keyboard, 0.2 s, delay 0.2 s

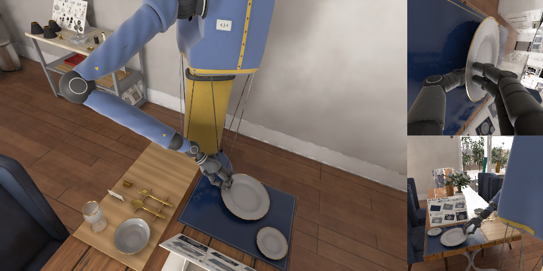R 212 945 610, 72 62 -31, 57 -78 -25, 0, tips 0 -19 176, 15 3 176, -15 3 175. Camera 1758, 7 70 71, 100 -10 0

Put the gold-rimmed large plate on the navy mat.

> f2
